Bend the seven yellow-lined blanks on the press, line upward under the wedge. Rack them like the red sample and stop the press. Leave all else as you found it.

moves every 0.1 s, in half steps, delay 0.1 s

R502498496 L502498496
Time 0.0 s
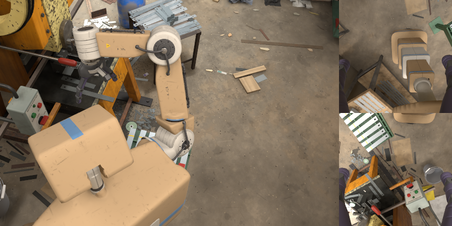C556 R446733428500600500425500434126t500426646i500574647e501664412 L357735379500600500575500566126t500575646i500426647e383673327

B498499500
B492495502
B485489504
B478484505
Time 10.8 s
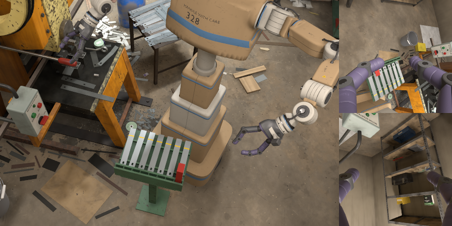C556 R406752484438563453549484414097t500439647i500553647e438689568 L570758387425564483436436542033t500528646i500478646e651709452

R420522478470522520500i500496500e474570474 Lt500488498i500511497
R430520479475518518500i500496500e480564478 L500496504t500503502i500489503
R447516484481514516500i500496500 Lt500504502i500489503
R463510491485510511500i500496500 Li500489503
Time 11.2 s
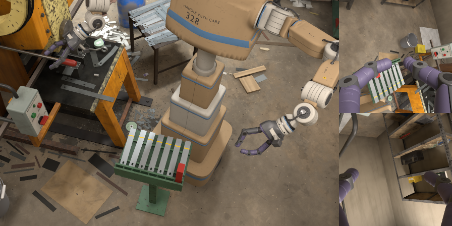C556 R390756479424545453539474412093t500439647i500548647e432702563 L570758386425563482436436542020t500521645i500484644e651710452

R478504496491506507500i500496500 L500496504500500502500
R490500499494502504500i500496500
Ri500496500
Ri500495500
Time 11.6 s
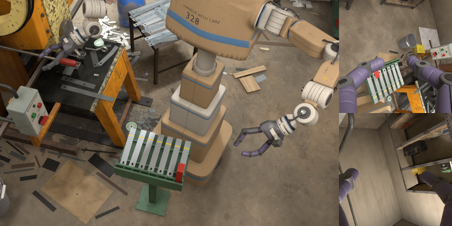C556 R386757478420538453537470412089t500439647i500544647e432706562 L570758386424563482436435542031t500524646i500477646e652710452

Ri500495500
Ri500495500
Ri500495500
Ri500495500 L500496506
R502496506i500495500 L501494508
Ri500495500
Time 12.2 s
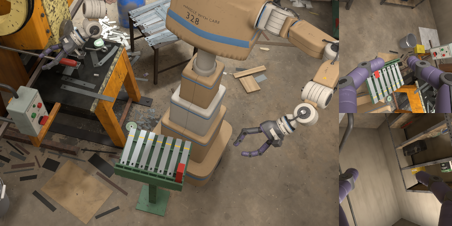C556 R386757478420538453537470412081t500439647i500536647e432707562 L570758387424563482436435542031t500524646i500477646e652710452

Ri500495500
Ri500494500
Ri500494500
Ri500494500
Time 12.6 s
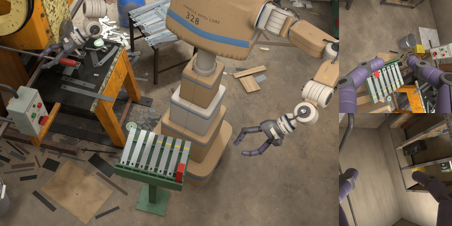C556 R386757478420538453537470412076t500439646i500531647e431706562 L570757387424563482436435542031t500524646i500477646e652710452

R500498502i500494500 L500498504
R500504502i500494500e498516496 L500504504
R502512504i500494500e492536501 L500510504e492518495
R500520504i500494500e490548503 L500518504e491530493
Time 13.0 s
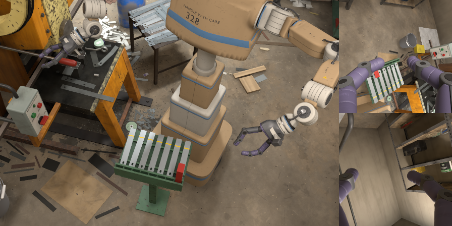C556 R386758478420538453537470412068t500439646i500524647e431707562 L570758387424563482436435542031t500524646i500477646e652711452

R500524504i500494500e492552503 L500526504e492536495
R500532504i500494500e494558500 L500532504e492540495
R500540504i500494500e494564500 L500540504e492546495
R500544502i500494500e494566500 L500544504e492548495
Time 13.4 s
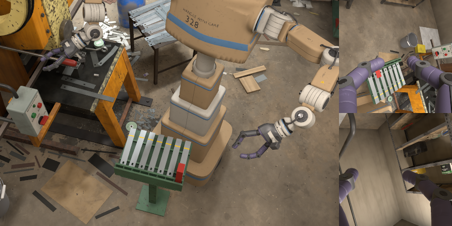C556 R386763478420539453537470412062t500439646i500518647e429718563 L570763387424563482436435542031t500524646i500477646e652718452

R502550502t500512500i500494498e494568500 L500550504e494550494
R500544504t500524499i500482491e496560498 L502544502e494546494
R500540504t500511500i500498500e498554498 L500538502e492544495
R502538504t500506499e498556498 L500538504e492546495
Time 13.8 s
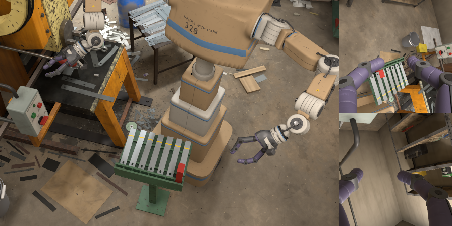C556 R386774478420538453537470412040t500450647i500507645e428732564 L570774387424563482436435542031t500524646i500477646e652728451

R502540502t500505500e498556498 L500540504e492546495
R502536502t500505500e500550496 L500536504e492542495
R500542504t500505500e498554498 L500540504e492544495
R500540504t500505500i500501500e498554498 L500540504e492544495
